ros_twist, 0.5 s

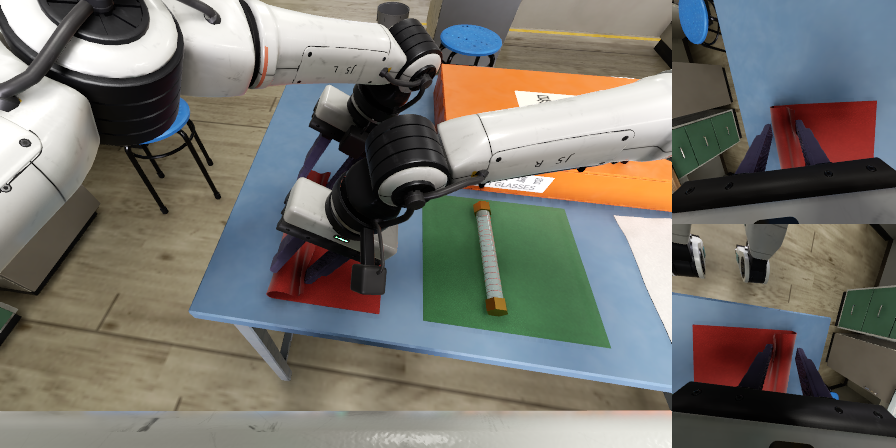R 354 60 44, 6 46 -88, 13 88 47, 44. L 530 34 42, 6 46 -88, -13 -88 -47, 44. Base. Head 0 55. Camera 142 0 460, 57 0 -82, 0 -100 0

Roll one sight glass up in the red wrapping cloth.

right_twist: {linear: {x: -0.004, y: -0.024, z: 0.011}, angular: {x: -0.02, y: 0.00, z: 0.00}}
right_gripper: {position: 0.048}
left_twist: {linear: {x: -0.002, y: -0.022, z: 0.014}, angular: {x: -0.02, y: 0.00, z: -0.03}}
left_gripper: {position: 0.053}
cmd_vel: {linear: {x: 0.000, y: 0.000}, angular: {z: 0.000}}
head: {pan: 0.00, tilt: 0.00}
